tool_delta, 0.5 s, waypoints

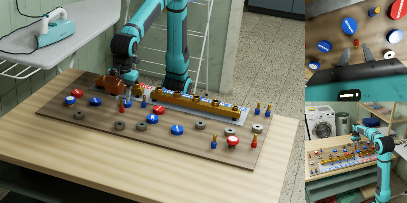R -65 928 1704, 0 100 0, 93 0 -37, 38. Base. Camera 1004, 3 48 88, 100 -6 0

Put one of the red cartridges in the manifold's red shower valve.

R500500518500500501500 B500500500
